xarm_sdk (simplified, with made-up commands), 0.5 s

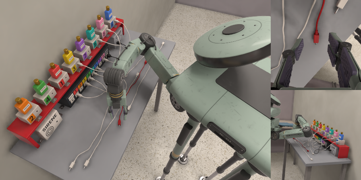R 394 286 63, -12 10 -99, -64 -77 0, 51. Base. Camera -11 538 894, 45 -40 -80, -67 -74 0
arm.set_servo_cartesian([394.3, 286.1, 63.0, -179.8, 9.1, -39.6])
arm.set_gripper_position(360)
base.move(0.0, 0.0, 0.0)

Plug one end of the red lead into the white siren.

arm.set_servo_cartesian([392.5, 286.5, 22.5, -179.9, 9.3, -41.3])
arm.set_gripper_position(176)
base.move(0.1, 0.1, 0.0)
